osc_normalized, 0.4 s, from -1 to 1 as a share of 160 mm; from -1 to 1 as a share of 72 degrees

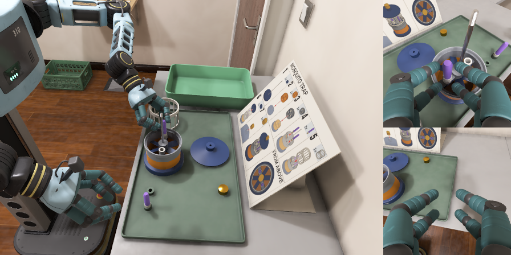R 464 -361 183, 75 15 -64, 19 -98 0, 25, tips 19 -20 131, 19 21 131, -19 20 131, -19 -21 131. L 526 -54 134, 61 -50 -61, -64 -77 -1, 21, tips 19 18 131, 19 -18 131, -19 -16 130, -19 15 130. Base. Camera 629 -642 673, -1 73 -68, 100 4 4

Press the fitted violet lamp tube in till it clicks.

[0.000, 0.000, 0.000, 0.000, 0.000, 0.000, 0.56, 0.000, 0.000, 0.000, 0.000, 0.000, 0.000, 0.000, 0.000, 0.000, 0.000, 0.000, 0.000, -0.005, -0.002, 0.092, 0.000, 0.000, 0.000, 0.62, 0.000, 0.000, 0.000, 0.000, 0.000, 0.000, 0.000, -0.008, 0.005, 0.000, 0.000, 0.000, 0.000, 0.000, 0.000]
